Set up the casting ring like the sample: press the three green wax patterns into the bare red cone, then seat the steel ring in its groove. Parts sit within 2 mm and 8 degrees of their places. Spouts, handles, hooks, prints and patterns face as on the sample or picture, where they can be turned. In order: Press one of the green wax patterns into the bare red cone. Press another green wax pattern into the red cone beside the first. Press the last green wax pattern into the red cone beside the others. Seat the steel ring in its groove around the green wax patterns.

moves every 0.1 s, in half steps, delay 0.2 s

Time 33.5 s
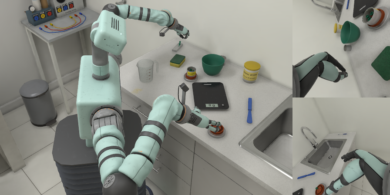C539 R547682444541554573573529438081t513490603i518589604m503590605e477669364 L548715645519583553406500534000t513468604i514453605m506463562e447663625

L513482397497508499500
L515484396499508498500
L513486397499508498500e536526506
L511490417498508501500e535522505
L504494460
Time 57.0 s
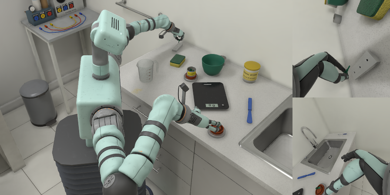C539 R547682444541554574573529438081t513490603i518589604m503590605e477669364 L544742692513585551403500523001t513471605i513452606m505463558e465693627

L500482496e501484502
L501468490
L507454480
L512446465498500501500
L522444443
L534444424500502500500
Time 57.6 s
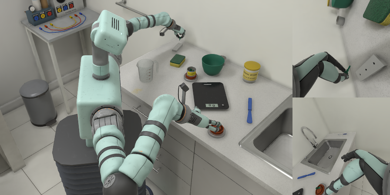C539 R547682444541554573573529438081t513490603i518589604m503590605e478670364 L546734688512585551403500523001t513471605i513452606m505463558e463686628

L537452413
L539462409
L538470408497502499500
L537474406
L536478404498502501500
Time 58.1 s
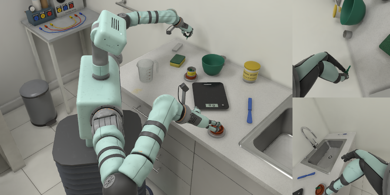C539 R547682444541554573573529438081t513490603i518589604m503590605e478669364 L557723665513585551403500524001t513471605i513452606m505463558e460677628

L538482403
L535484402497502499500t502495498
L535486402
L532490402
L532492402498502501500
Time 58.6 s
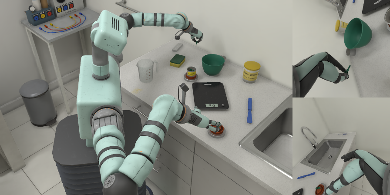C539 R547682444541554573573529438081t513490603i518589604m503590605e478669364 L567719639513586550403500526000t514471604i513452606m505463558e467678627

L532492402e546510487
L531494400499504498500
L529496399
L527498400
L527500400498502501500t499496499
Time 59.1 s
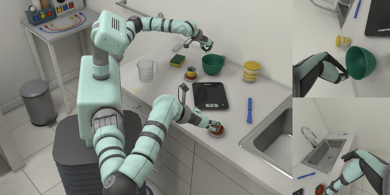C539 R547682444541554573573529438081t513490603i518589604m503590605e478670364 L577718612514586549404500528000t514471604i513452606m505463558e480681623

L526502399
L524502400
L524504400499502498500
L522506401
L521508402500502500500
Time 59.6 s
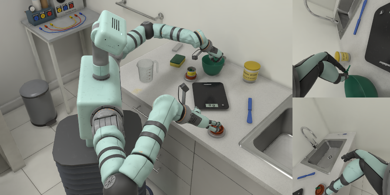C539 R547682444541554573573529438081t513490603i518589604m503590605e478670364 L585719584515586548404500529001t513471604i513452606m505463558e497686613

L520510400
L520512400498502501500e556506437
L518514401
L515514400499502498500
L514518401499502498500
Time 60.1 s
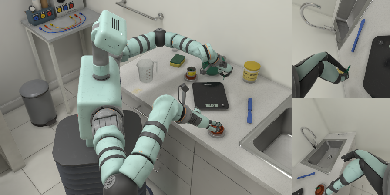C539 R547682444541554574573529438081t513490603i518589604m503590605e477669364 L591723556514587548405499530001t513471604i513452606m505463558e512688597

L515522403
L515524403497502499500
L511528405
L509534406499504498500
L509538409
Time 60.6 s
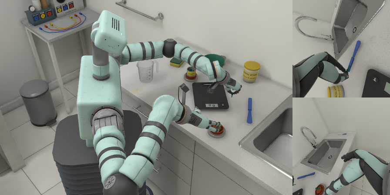C539 R547682444541554574572530438081t513490603i518589604m503590605e478670364 L596730529515587547405499531001t513471604i513452606m505463558e523693575

L508546419
L505550434
L503548454
L500544472497502499500
L497534488
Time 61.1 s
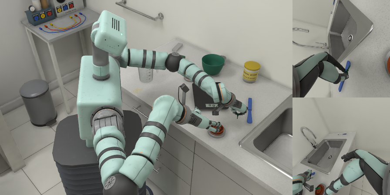C539 R547682444541554574573530438081t513490603i518589604m503590605e477669364 L599743508516587547405500532001t513471604i513452606m505463558e525699555

L498522497e500506488
L498518501500500500500
L498514504
L497510502
L497506502
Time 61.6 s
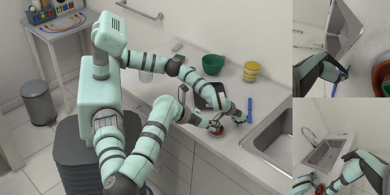C539 R547682444541554574573530438081t513490603i518589604m503590605e478669364 L599751506516587546406500533001t513471604i513452606m505463558e524702552

L497504502
hold
hold
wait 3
L497498507
hold
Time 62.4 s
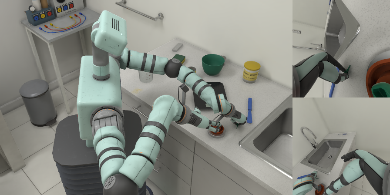C539 R547682444541554574573530438081t513490603i518589604m503590605e478670364 L599752506516587546406500533001t513471604i513452606m505463558e524703552

hold
hold
Lt500497499i500503499
Lt500499500i500501500
Lt500501500i500499500
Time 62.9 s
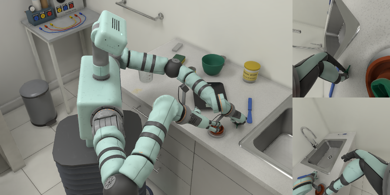C539 R547682444541554574573530438081t513490603i518589604m503590605e478670364 L599753507516587546406500533001t513471604i513452606m505463558e524703553

Lt500502500i500498500
Lt500502500i500498500
Lt500503500i499497500
Lt500505500i499493500m500500502
Lt500503500i499494499
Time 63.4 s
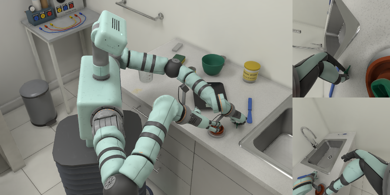C539 R547682444541554574573530438081t513490603i518589604m503590605e478670364 L599753507516587546406500533005t513474605i513450606m505463558e524703553

Li500496499m500501503
Lm500500502
Lm500500502
hold
L497494502498500501500
L498492504492500502500m500500501
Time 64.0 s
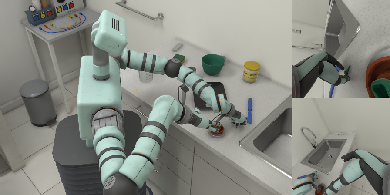C539 R547682444541554574573530438081t513490603i518589604m503590605e478670364 L599753507516587546406500533010t513477605i513444605m505464562e524703553

L499492505482500506500
L499492505475500508500
L500492507467498510500
L498492508457498514500
L499492510451498515500
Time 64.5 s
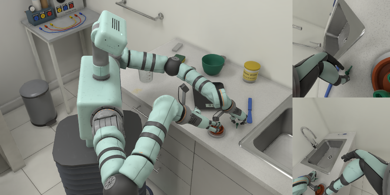C539 R547682444541554574573530438081t513490603i518589604m503590605e478669364 L599752507510595529405500532010t513477605i513444605m505464562e524703559

L499494510449498516500
L499496510451498515500
L499498510451498515500
L500498512449498516500
L501500509451498515500
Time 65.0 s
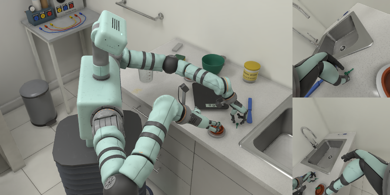C539 R547682444541554574573530438081t513490603i518589604m503590605e478670363 L599751508495598483405500530010t513477605i513444605m505464562e521709569

L501502509453498514500
L499504510454498513500
L498506508459498513500
L499506505467498510500
L498504504475500508500
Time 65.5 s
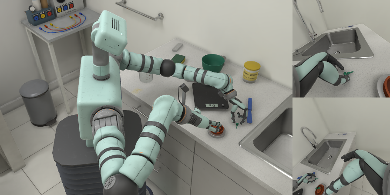C539 R547682444541554574573530438081t513490603i518589604m503590605e478670363 L599752508483580443404500528010t513477605i513444605m505464562e517717571

L498502504484500505500
L497502502490500503500
hold
hold
hold
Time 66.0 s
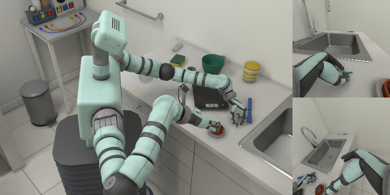C539 R547682444541554574573530438081t513490603i518589604m503590605e478670363 L599753508480570432404500528010t513477605i513444605m505464562e516720569

L499498503501504497500t500495500i500504500
L499502503501508497500
L498500501500506500500t500495500i500504500
Lt499495500i500504500
L497498502t499495500i500504500
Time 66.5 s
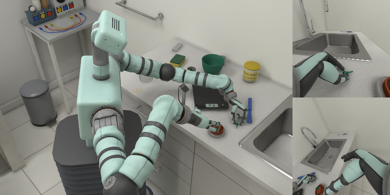C539 R547682444541554574573530438081t513490603i518589604m503590605e478670363 L599753509478571433405500532005t513473605i513448605m505464562e517719567

Lt499495500i500504500
Lt499498499i500501499
Lt500496498i501504498m500500498
hold
Lt499494498i501505499m500500497
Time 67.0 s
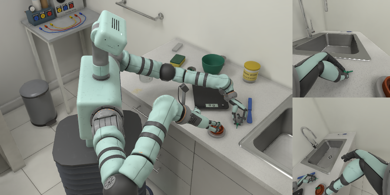C539 R547682444541554574573530438081t513490603i518589604m503590605e478670363 L599753509478571433405500532001t514470605i513450605m505464562e517719567

L497494502m500500497
L497488502
L498484501
L497478499
L496474500
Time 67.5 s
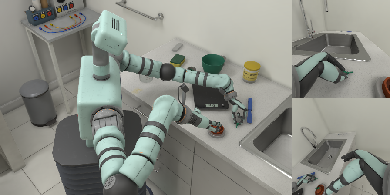C539 R547682444541554574573530438081t513490603i518589604m503590605e478670363 L599752509478571433405500532000t512469604i514450605m505464558e517719568

L497470502t501496499m500500499
L497466502
L497468502
L497480502
hold
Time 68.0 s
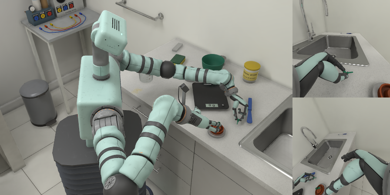C539 R547682444541554574573530438081t513490603i518589604m503590605e478670363 L599745509478571433405500532000t513470604i514451605m505463558e517716570

L498496501
hold
L497496502t502495499
Le504490502
Le507476512
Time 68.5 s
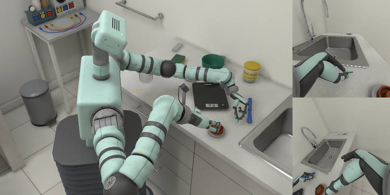C539 R547682444541554574573530438081t513490603i518589604m503590605e478670363 L599744509478571433405500532000t513470604i514451605m505464558e518716570

L497496502e510466517
Le512460516
Le513458511
Le512458505
Le511460503
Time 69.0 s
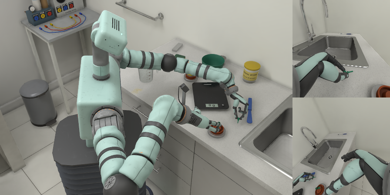C539 R547682444541554574573530438081t513490603i518589604m503590605e478670363 L599744508478571433405500532000t514469605i514451605m505464558e520707575

Le511462498
Le510468494
hold
hold
hold
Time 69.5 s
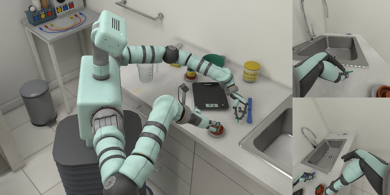C539 R547682444541554574573530438081t513490603i518589604m503590605e478670363 L599744508478571433405500532000t514469605i514451605m505464558e522698576

L496492500501504497500
L493486500503506493500
L487484498505510488500
L484484496507514484500e494510510
L481484495509518480500e494514510
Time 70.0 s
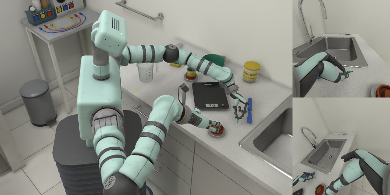C539 R547682444541554574573530438081t513490603i518589604m503590605e478670363 L598742508478573436407504536000t514469605i514451605m505464558e521697577

L479486496509520476500
L478484494508522474500
L477484493511522475500
L477486493511522475500
L477488493511522475500
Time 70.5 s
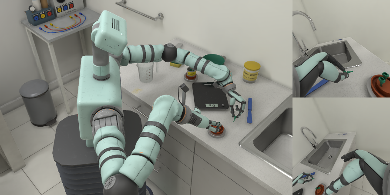C539 R547682444541554574573530438081t513490603i518589604m503590605e478670363 L593739506484583447418519554000t514469605i514451605m505464558e520698581

L477488493511522475500
L477486493511522475500
L475488494509522476500
L475488494509522476500
L477488493511522475500
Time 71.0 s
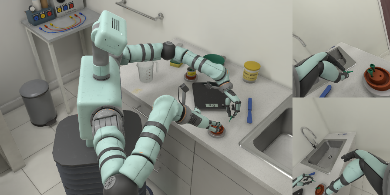C539 R547682444541554574573530438081t513490603i518589604m503590605e478670363 L588737505496591458437530572000t514469605i514451605m505464558e518698584

L477488493511522475500
L476490495511522475500
L476492495511522475500e499494505
L475492494512522477500
L477490493512522477500
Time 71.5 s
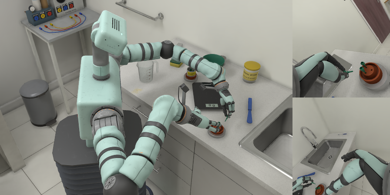C539 R547682444541554574573530438081t513490603i518589604m503590605e478670363 L583735503510594467462534586000t514469605i514451605m505464558e517697587

L478490494509522476500
L476492495509522476500
L476492495511522475500
L475492494511522475500
L475494494511522475500
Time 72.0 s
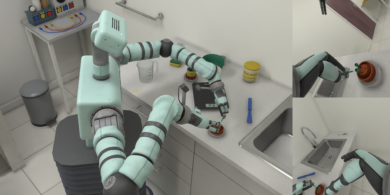C539 R547682444541554574573530438081t513490603i518589604m503590605e478670363 L577734501526593474489530595000t514469605i514451605m505464558e516696589

L476494495511522475500
L476494495511522475500
L476496495509522476500
L478496494510520478500
L481498495510518478500
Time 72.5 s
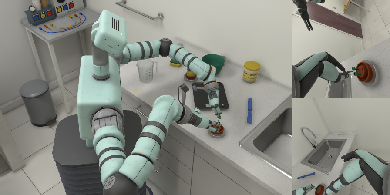C539 R547682444541554574573530438081t513490603i518589604m503590605e478670363 L572733499543587475515520597000t514469605i514451605m505464558e515697590

L482500497508516482500
L485500498506514487500
L490500499504510491500
L493502500501504495500
L496500500501502497500
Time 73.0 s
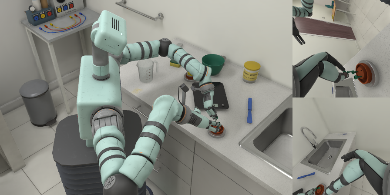C539 R547682444541554574573530438081t513490603i518589604m503590605e478670363 L569733498552581475531509595000t514469605i514451605m505464558e515697591

L497498502
hold
hold
L496508500507500496500e504490495
L497518499511500491500
L497520499509500492500
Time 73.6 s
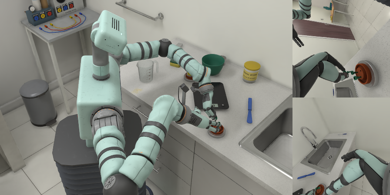C539 R547682444541554574573530438081t513490603i518589604m503590605e478670363 L568734498553581475532508595000t514469605i514451605m505464558e515697591

L496520500
L497514502
L499508503
hold
hold
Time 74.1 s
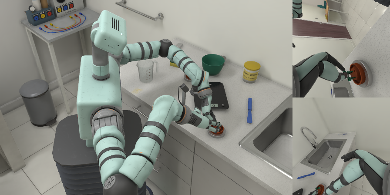C539 R547682444541554574573530438081t513490603i518589604m503590605e477670363 L568739498557580480532501595000t514469605i514451605m505464558e515698590

hold
L497500502499500498500
L495502503
L495502503499500498500
L497502502
L498504501
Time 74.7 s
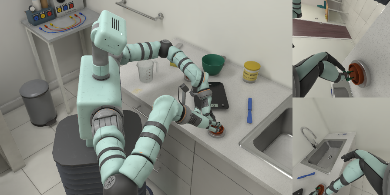C539 R547682444541554574573530438081t513490603i518589604m503590605e477670363 L568740498557579479532502595000t514469605i514451605m505464558e515699590

L498504501
L498502501
L497502502
hold
L498500501
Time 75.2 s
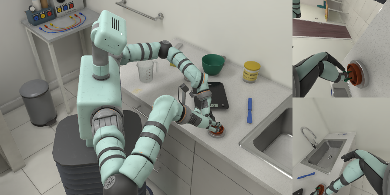C539 R547682444541554574573530438081t513490603i518589604m503590605e477670363 L568742498558579479532502595000t514469605i514451605m505464558e515700590

L498500501
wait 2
Lt500497499i500504499
Lt500499500i500501500
L498496501t500501500i500499500
Lt500501500i500499500
Lt501502500i500498500
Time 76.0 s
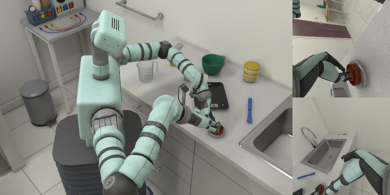C539 R547682444541554574573530438081t513490603i518589604m503590605e477670363 L568742498558579479532502595002t513471605i513449605m505464558e515700590

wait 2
Lt500502500m500500501
Lt499502500m500500502
L497496502t499501500m500501503
L497494502
L498488501m500500502
L498484501
L497478502m500499501
L497472502m500499501
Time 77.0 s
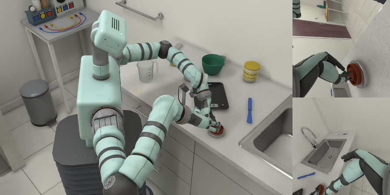C539 R547682444541554574573530438081t513490603i518589604m503590605e477670363 L568741498558579479532502595005t513474605i513448606m505464561e515699590

L498464501
L498460501m500500501
L498462501
L497470502
L497482502
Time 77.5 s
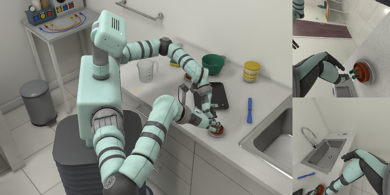C539 R547682444541554574573530438081t513490603i518589604m503590605e477670363 L568733498558579479532502595005t513474605i513448606m505463562e516694591

L498492501
hold
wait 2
L498496504 B500500499
L499496505500498500500 B499501498
L500498507 B499501496
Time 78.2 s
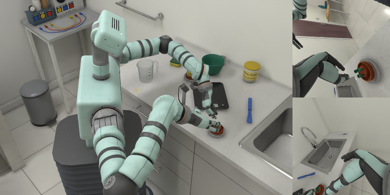C539 R547682444541554574573530438081t513490603i518589604m503590605e477670363 L568730498558579479532502595005t513474605i513448606m505464562e516693591

L499498510499498498500 B498501494
L503496512499496498500 B498502492
L503496512500496500500 B497503491
L502498515498496501500 B497503490
L504498519498494501500 B497503488
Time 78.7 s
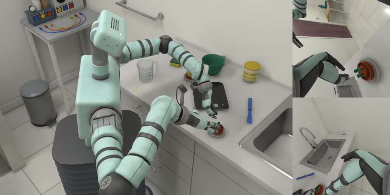C539 R545682442543554573571530436081t513490603i518589604m503590605e473670363 L568730498558579479532502595005t513474605i513448606m505464562e516692592

L505496520500494500500 B496503486
L505496520502494499500 B495504485
L505496520500494500500 B495504484
L507496524500494500500 B495505482
L509498527500492500500 B495505481
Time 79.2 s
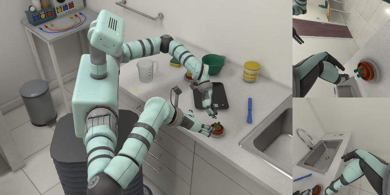C539 R540682439546554570568530433081t513490603i518589604m503590605e464670364 L568730498558579479531502595005t513474605i513448606m505464562e517692592

L509498527500492500500 B495505481
L510498529500492500500 B494505480
L510496529500492500500 B494506478
L508496530499490498500 B494506478
L509498532499490498500 B493506477
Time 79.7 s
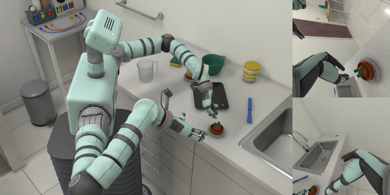C539 R533682434551554567563530428081t513490603i518589604m503590605e450670365 L568730498557579479532502595005t513474605i513448606m505464562e519692593

L509498532500490500500e491490520 B493506477
L509496532500490500500 B493507476
L509496532500492500500 B493507476
L510498533500490500500 B493506476
L512498532500490500500 B493506476
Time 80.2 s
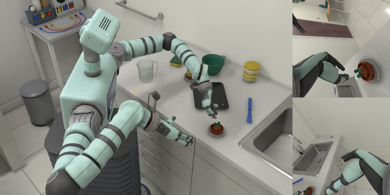C539 R523682429557554562556530423081t513490603i518589604m503590605e435670368 L568730498558579479532503595005t513474605i513448606m505464562e521690595

L511496531502490499500 B493506476
L509496532502490499500 B493506476
L509498532500490500500 B494506477
L511498531500492500500 B494507477
L511498531500492500500 B493506477
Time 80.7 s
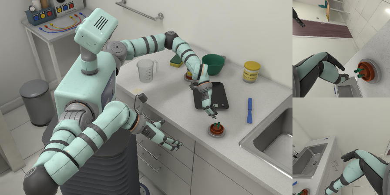C539 R512682425563554556549530418081t513490603i518589604m503590605e419670372 L568730498558579479531502595005t513474605i513448606m505464562e524689595

L511496531500490500500 B493506478
L507496528500492500500 B494506479
L508496525500492500500 B495505480
L510498524500492500500 B495505481
L509498523500492500500 B495505482
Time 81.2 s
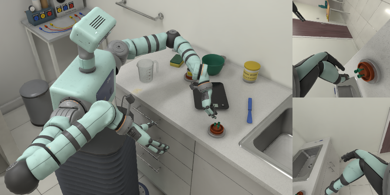C539 R503682423567554551541529414081t513490603i518589604m503590605e405670377 L568730498558579479532502595005t513474605i513448606m505464562e526688596

L507498524500494500500 B495504483
L506496522500494500500 B495504485
L504496519500494500500 B496504486
L506498518500496500500 B496503487
L506498515500496500500 B497503489
